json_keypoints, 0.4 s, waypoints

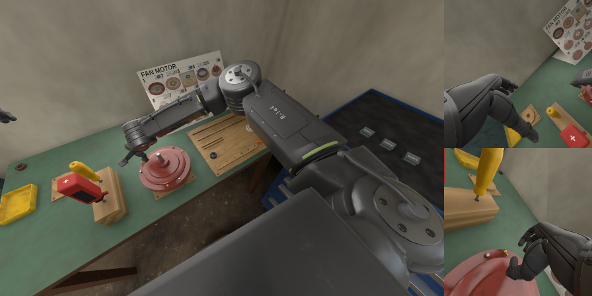R 537 100 90, -1 0 -100, 87 50 -1, 14, tips 15 20 91, 14 58 92, 6 36 63, -9 34 55, -18 33 50. L 502 271 347, 0 0 -100, -100 0 0, 81, tips 13 10 103, 18 -89 104, 3 -90 105, -11 -90 102, -24 -88 86. Base. Camera 120 -32 567, 53 -28 -80, -46 -89 0
{"right": {"points": [537.5, 100.4, 210.3, 521.6, 91.8, 90.5, 551.5, 108.9, 90.2], "thumb": [14.6, 20.2, 90.6], "index": [14.0, 58.0, 91.9], "middle": [5.7, 36.4, 62.5], "ring": [-8.5, 34.1, 55.3], "little": [-18.0, 32.9, 50.3]}, "left": {"points": [502.6, 271.0, 467.5, 452.1, 271.1, 347.6, 552.7, 271.1, 347.4], "thumb": [12.7, 10.3, 103.3], "index": [17.7, -89.1, 104.2], "middle": [3.3, -89.6, 105.2], "ring": [-10.5, -90.1, 102.1], "little": [-23.7, -87.9, 85.7]}, "base": [0.0, 0.0, 0.000]}

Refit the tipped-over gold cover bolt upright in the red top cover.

{"right": {"points": [542.3, 102.3, 189.4, 526.3, 94.5, 69.5, 557.0, 110.2, 69.3], "thumb": [14.6, 20.2, 90.5], "index": [13.6, 58.0, 91.8], "middle": [5.7, 36.4, 61.7], "ring": [-8.6, 33.4, 54.7], "little": [-17.9, 32.3, 50.3]}, "left": {"points": [502.5, 270.7, 467.4, 451.8, 270.7, 347.6, 552.4, 270.8, 347.3]}, "base": [-0.1, -0.2, 0.000]}
